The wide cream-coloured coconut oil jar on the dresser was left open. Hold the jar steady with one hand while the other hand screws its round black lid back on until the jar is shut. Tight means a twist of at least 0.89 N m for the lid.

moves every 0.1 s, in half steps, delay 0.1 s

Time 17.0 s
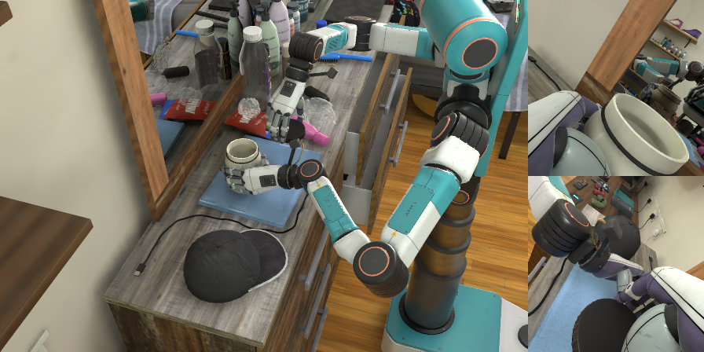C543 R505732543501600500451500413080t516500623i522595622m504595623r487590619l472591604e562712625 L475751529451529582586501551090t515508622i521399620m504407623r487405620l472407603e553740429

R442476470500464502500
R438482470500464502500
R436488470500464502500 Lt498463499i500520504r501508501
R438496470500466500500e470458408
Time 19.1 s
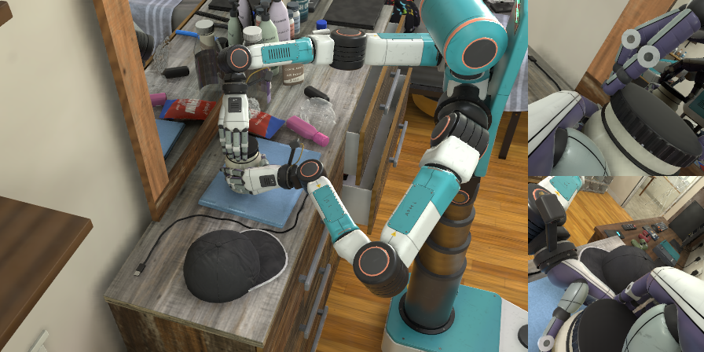C543 R478734529500600500495500400080t514500623i522595622m504595623r487590619l472591604e550698581 L475751529451529582586500551090t515508622i521399620m504407623r488405620l472407603e553740429

hold
hold
hold
R500500500
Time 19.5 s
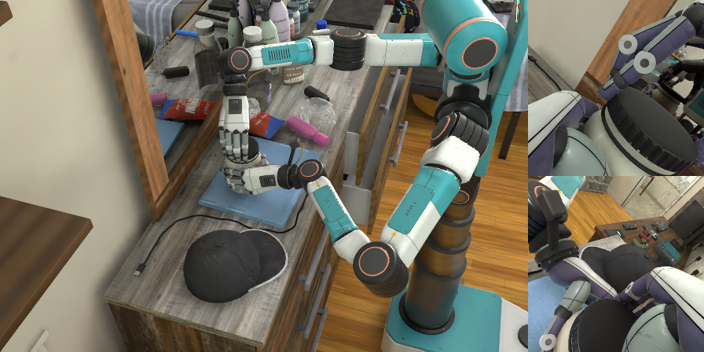C543 R478735529500600500495500400080t514500623i522595622m504595623r487590619l472591604e550698581 L475751529451529582586500551090t515508622i521399620m504407623r488405620l472407603e553740429

R500502500t502545492
R502504500
R502504500 Lt497465499i500520503r500509501
hold
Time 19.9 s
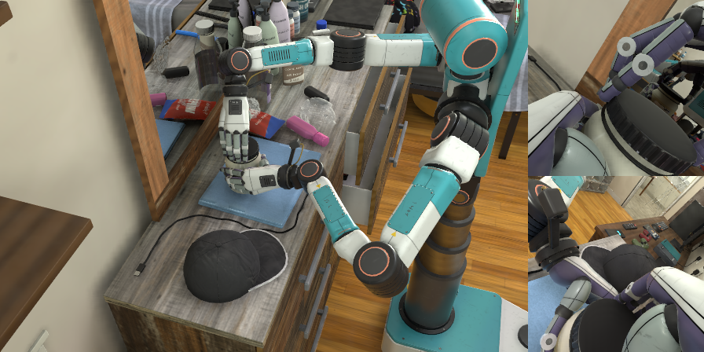C543 R478736529500600500495500400080t515500623i521595622m504595623r487590619l472591604e550699582 L475751529451529582586500551090t514508622i521399620m504407623r488405620l472407603e553740429

R500502498
hold
hold
R500500500500524502500t503545492m500483499e500498554
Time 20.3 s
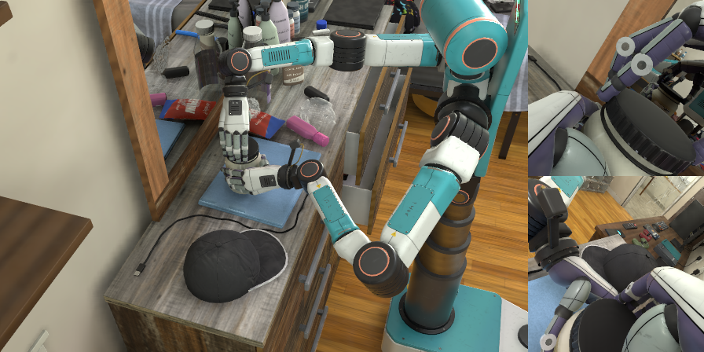C543 R478736528500600500493500400080t515500623i522595622m505595623r487590619l472591604e550699581 L475752529451529582586500551089t514507622i521400620m504407623r487405620l472407603e553740429

R500502498500550502500
R502502500500570500500
R500500498500582500500
R498500498498586500500
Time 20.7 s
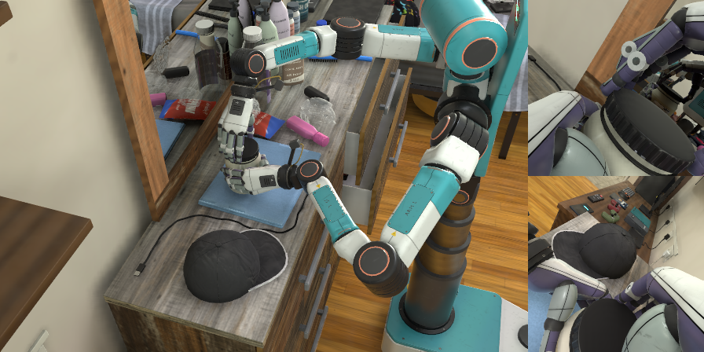C543 R478736528500600501442500418080t515500623i521595622m504595623r487590619l472591604e552696599 L475752529451529582586500551089t514507622i521400620m504407623r487405620l472407603e553740429

R498500500498586500500
R498500498500584500500
R498500498500586500500e503462482
R498500500500590500500e494494468
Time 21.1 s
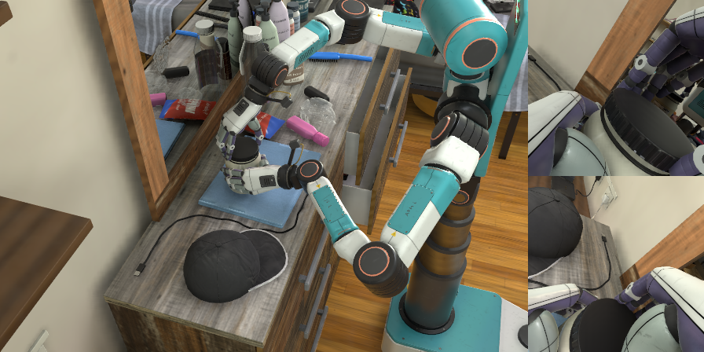C543 R477736528500600500405500469080t516500623i521595622m504595623r487590619l472591604e554686600 L475752529451529582586500551089t514507622i521400620m504407623r487405620l472407603e553740429

R498500500500596500500e485518449 Lt498466499i501517503m501518499r500510501
R498500500500602500500 L500498498
R498500500500604500500
R498500502500604500500
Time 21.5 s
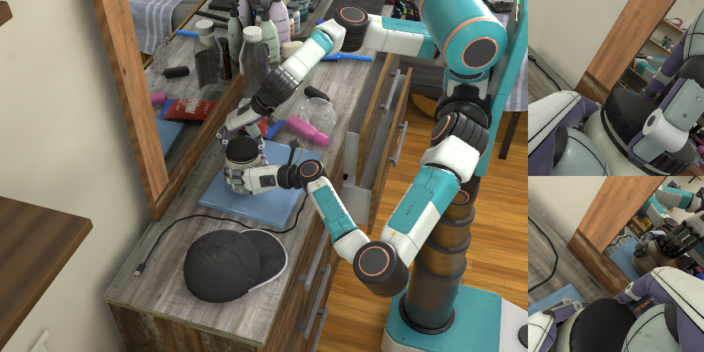C543 R477736528500600499409500542080t516500623i521595622m504595623r487590619l472591604e552688586 L475751529451529582586500551089t514507622i521400620m504407623r487405620l472407603e553740429

R498500502500594500500
R500498502502570500500e504524410 Le498498500
R502498502502538500500e502530448
hold
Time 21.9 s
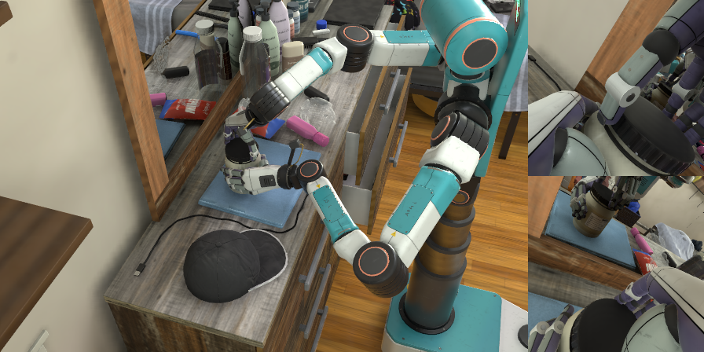C543 R476736528500600500435500576080t516500623i521595622m504595623r487590619l472591604e552692568 L475751529451529582586500551089t514507622i521400620m504407623r487405620l472407603e552740429

Lt499466499r500511501
R502500500
Rt501540494i498480502m501485499r501496501
Rt500519500i499491502m501493500r501498500
Rt500499500i501500500m500501500r500500499
Ri500501500r500501500l500501500
hold
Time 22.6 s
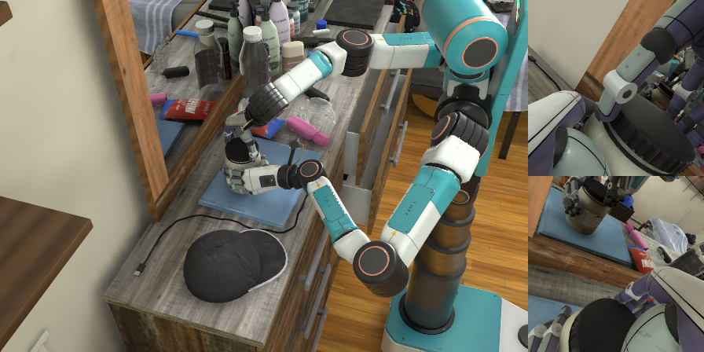C543 R476736529500600500435500576084t516497623i522597621m504596623r487591619l472591603e552693568 L475751529451529582586500551089t515507622i521400620m504407623r487405620l472407603e553740429

R502500498500484500500t500501500i499501500m500501500r500502500l500502499
R502500498500460500500t500499500i500501500m500502500r500502500l500502499
R502500500500436500500t499495500i500504499m500506500r500506500l500505498
R502498498500418500500t498491499i500507498m500509500r500509501l500508496
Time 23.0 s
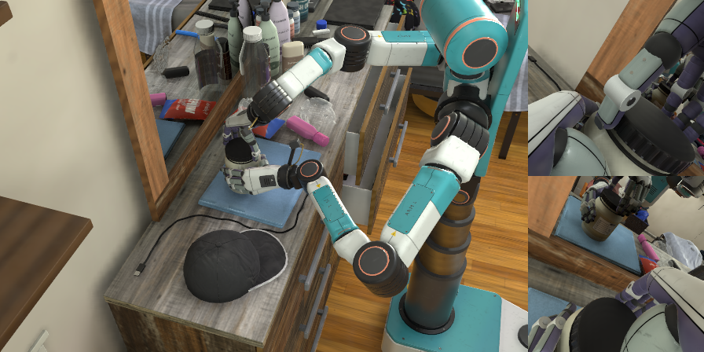C543 R476736528500600500413500549092t516493622i522600620m504601623r487596620l472595602e551693578 L475751529451529582586500551089t515507622i521400620m504407623r487405620l472407603e553740429

R502498498498410500500m500506500r500508501l500508496e503502596
R504498500498408498500t499497500i500503499
R504498500500406500500t499501500r500504499
R502498498498406500500i500499500
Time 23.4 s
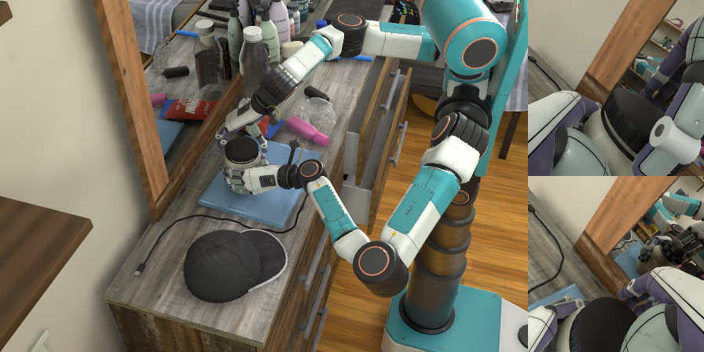C543 R477736528500600501402500481093t515489622i521604619m504605623r487604620l472602598e552695596 L475751529451529582586500551089t515507622i521400620m504407623r487405620l472407603e552740429

R502498500498408500500t500501500r500503499
R502500502498412500500
R502500502498414500500e498518500
R502500500500414500500e497496482
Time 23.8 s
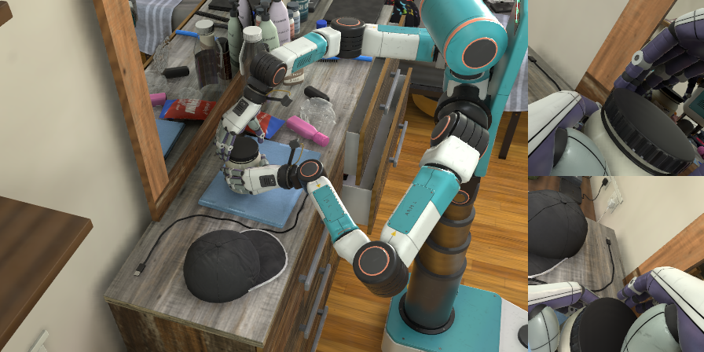C543 R478736528500600500429500430093t515490622i521603619m504605623r487606619l472602598e552701601 L475751529451529582586500551089t515507622i521400620m504407623r487405620l472407603e552740429

R502498500500416500500e493492459
R502498500500422500500
R502500502500426500500e490492417
R502502504500440500500
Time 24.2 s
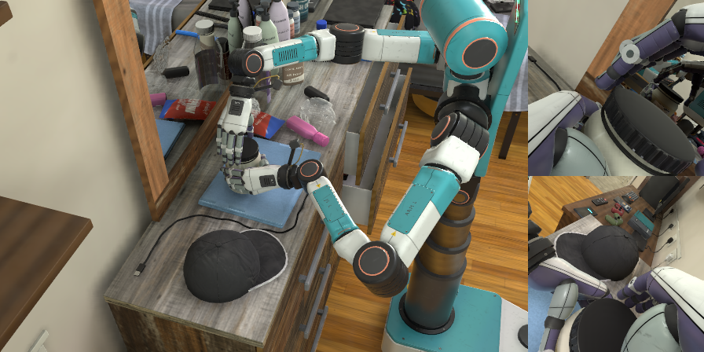C543 R478736528501600500480500402093t515490622i521603619m504605623r487606619l472602598e550700588 L475751529451529582586500551089t515507622i521400620m504407623r487405620l472407603e552740429

R500500506500460502500
R500500506500480502500
hold
R500500500500498500500
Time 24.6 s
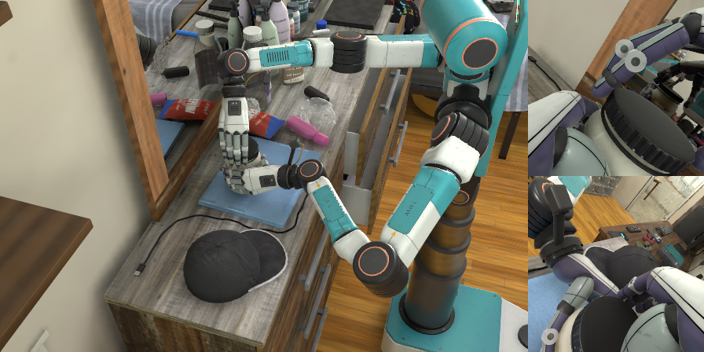C543 R478736529500600499499499400093t515490622i521603619m504605623r487606619l472602598e550698578 L475751529451529582586501551089t515507622i521400620m504407623r487405620l472407603e552740429

R500500500
hold
hold
hold
Rt500503500i500497501m500497500r500496500l500498501
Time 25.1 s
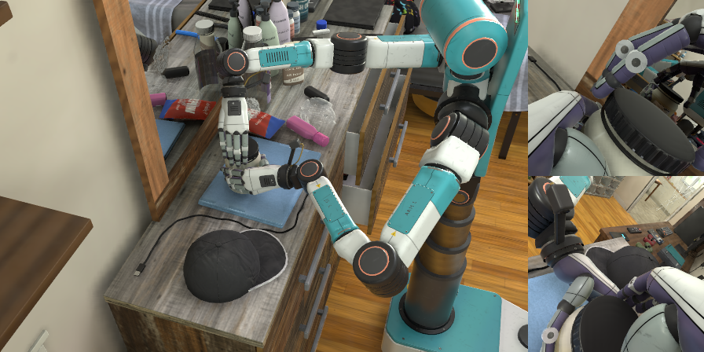C543 R478736529500600499500499400093t515490622i521603619m504605623r487606619l472602598e550698577 L475751529451529582586500551089t515507622i521400620m504407623r487405620l472407603e552740429

Rt500505500i500496502m500495500r500494500l500497502 Li500516503m499519499r501511501
Rt500505500m500495500r500494500
Rt500505500m500495500r500495500
Rt500505500i500502499m500495500r500494500l500497501
Rt500505500m500495500r500495500l500497502
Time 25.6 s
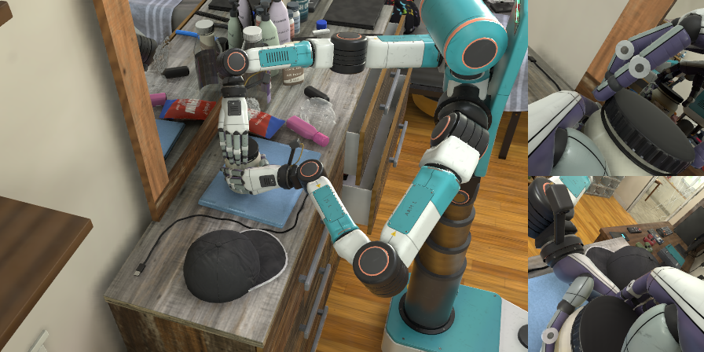C543 R478736529500600499500499400088t515497622i521601620m504599623r487598619l472599600e550698577 L475751529451529582586501551089t515507622i521400620m504406623r488405620l472407603e552740429

Rt500505500m500501500r500495500l500498501
Rt500506500i500496501m500498500r500501500
Rt501523500i499487503m500492501r500501500l500498501
Rt502539496i499480504m500485501r500499500
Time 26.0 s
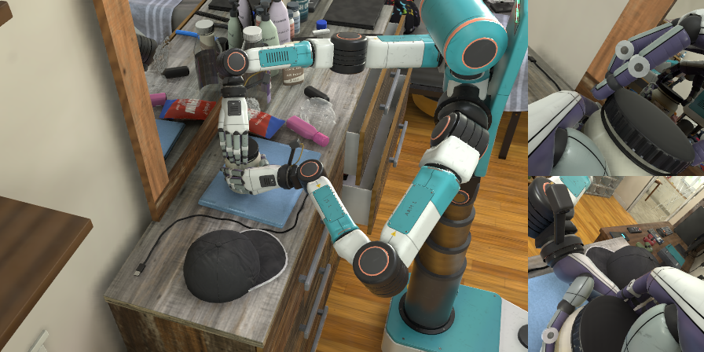C543 R478737529500600499500499400085t515500622i521601620m504599623r487595619l472596601e550698577 L475751529451529582586501551089t515507622i521400620m504406623r488405620l472407603e552740429

R500498500502508500500t503545493i499478503m501483500r500496501e502494526
R500498498502526500500t503545492i499477503m501483500r500493501 L500498500500498500500
R502500500500538500500t503545491i499477503m501482499l500499501 L502498500500496500500
R502500500498552500500r500495500e508492587 L502498502500494500500
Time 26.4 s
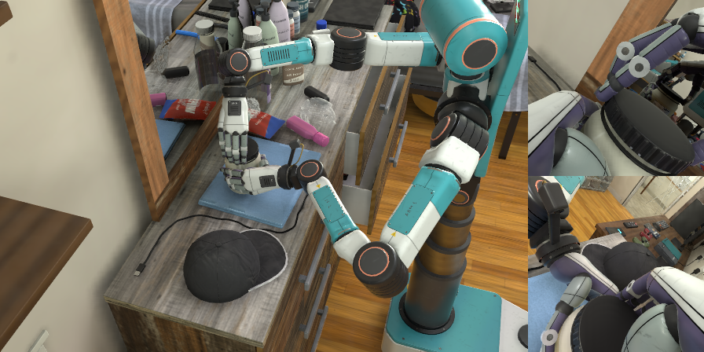C543 R477736529500600500487500401081t515502623i521599620m504598623r487593620l472594602e550697588 L475751529450529582586501552089t515507622i521400620m504406623r488405620l472407603e552740429

R502500498500572500500 L502498500500494498500
R502500498500582500500e519452567 L502498500500494498500
R502498498498584500500 L502498500500494500500
R502498496498582500500r501497500 L502498500500494500500
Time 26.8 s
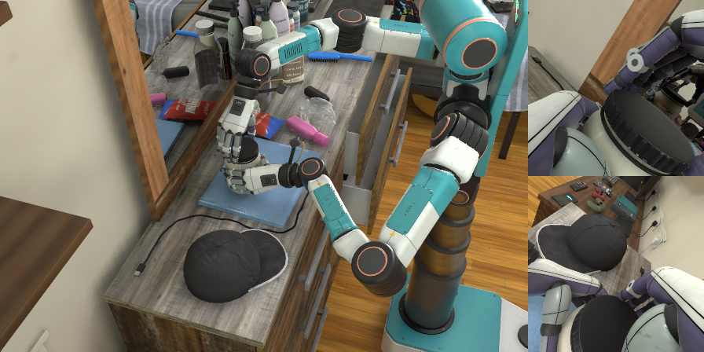C543 R478737529500600500433500426081t515502623i521599620m504598623r487593619l472593603e554688601 L475751529447529580583500555089t514507622i521400620m504406623r488405620l472407603e552742430

R502500496500582500500 L502498500500494500500
R502500496500582500500e502470476 L500498500500494500500
R500500496500586500500e492510471 L500498498500494500500
R498500498500594500500e481540455 L500498500500494498500
